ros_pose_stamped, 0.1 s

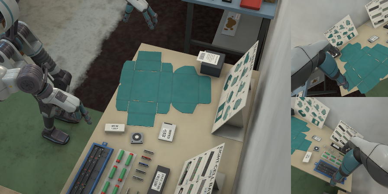R 619 -531 1158, 0 2 -100, 100 -1 0, 85, tips 21 -14 152, 21 129 153, 9 55 93. L 672 84 1166, 0 -1 -100, -100 0 0, 119, tips 22 14 152, 30 -130 154, 6 -130 154. Base. Camera 1212 -1196 2352, -23 57 -79, 94 34 -3
right_pose: {position: {x: 0.6194, y: -0.5308, z: 1.1578}, orientation: {x: -0.709, y: -0.705, z: -0.005, w: 0.006}}
right_gripper: {position: 0.0854}
right_thumb: {thumb_x: 0.0214, thumb_y: -0.0139, thumb_z: 0.1518}
right_index: {index_x: 0.0215, index_y: 0.1293, index_z: 0.1526}
right_middle: {middle_x: 0.0088, middle_y: 0.0547, middle_z: 0.0927}
left_pose: {position: {x: 0.6716, y: 0.0835, z: 1.1659}, orientation: {x: 0.707, y: -0.707, z: 0.002, w: 0.002}}
left_gripper: {position: 0.1190}
left_thumb: {thumb_x: 0.0216, thumb_y: 0.0135, thumb_z: 0.1519}
left_index: {index_x: 0.0299, index_y: -0.1296, index_z: 0.1536}
left_middle: {middle_x: 0.0058, middle_y: -0.1302, middle_z: 0.1545}
base: {forward: 0.0000, left: 0.0000, turn_left: 0.000}

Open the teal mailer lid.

right_pose: {position: {x: 0.6234, y: -0.5371, z: 1.1428}, orientation: {x: -0.712, y: -0.702, z: -0.012, w: 0.017}}
right_gripper: {position: 0.0857}
right_thumb: {thumb_x: 0.0212, thumb_y: -0.0135, thumb_z: 0.1519}
right_index: {index_x: 0.0214, index_y: 0.1294, index_z: 0.1525}
right_middle: {middle_x: 0.0088, middle_y: 0.0546, middle_z: 0.0926}
left_pose: {position: {x: 0.6718, y: 0.0827, z: 1.1659}, orientation: {x: 0.707, y: -0.707, z: 0.002, w: 0.002}}
base: {forward: 0.0000, left: 0.0001, turn_left: 0.000}
